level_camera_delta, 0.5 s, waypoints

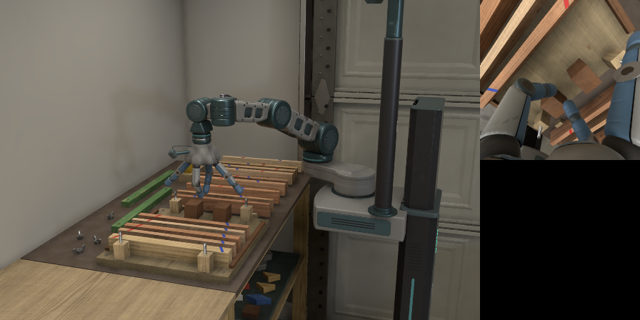R -125 550 1579, -1 100 0, 32 0 95, 22, tips 0 -21 157, 123 0 139, 0 20 157, -122 0 140. Base. Camera 679, 0 27 96, 100 1 0

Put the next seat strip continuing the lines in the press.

R560502682497500505504t500498500i501500499m500502500r498500499 B500500500
